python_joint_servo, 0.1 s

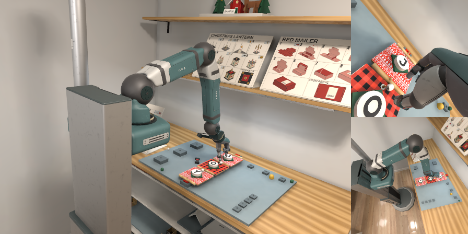R joints 3 63 106 -32 -8, 618 -20 970, 11 -9 -99, 99 6 10, 28, tips 15 16 125, 15 75 126, 7 44 74. Torso joints 905. Base. Camera -484 -718 1582, 68 66 -30, 71 -70 5
arm.servo_j([0.053, 1.106, 1.844, -0.564, -0.147])
arm.gripper.move(0.028)
arm.move_thumb(0.015, 0.016, 0.125)
arm.move_index(0.015, 0.075, 0.126)
arm.move_middle(0.007, 0.044, 0.074)
torso.move(0.905)
base.move(0.000, 0.000, 0.000)

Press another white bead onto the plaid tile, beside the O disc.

arm.servo_j([0.054, 1.106, 1.844, -0.564, -0.147])
arm.gripper.move(0.017)
arm.move_thumb(0.015, 0.025, 0.125)
arm.move_index(0.015, 0.069, 0.126)
arm.move_middle(0.006, 0.044, 0.074)
